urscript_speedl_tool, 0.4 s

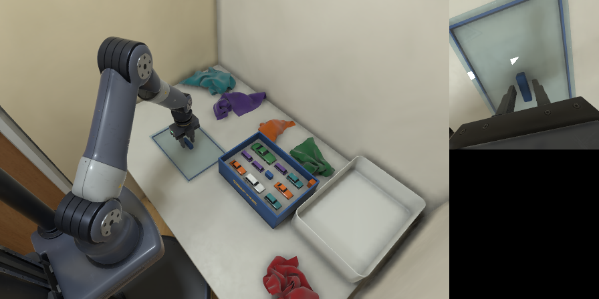R -160 860 692, 0 100 0, 77 0 63, 36. Base. Camera 1690, 0 80 60, 100 1 0

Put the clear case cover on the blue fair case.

speedl(in_tool([-0.001, 0.000, 0.005, 0.00, 0.00, 0.00]), a=5)
rq_move(171)
set_base([0.000, 0.000, 0.000])
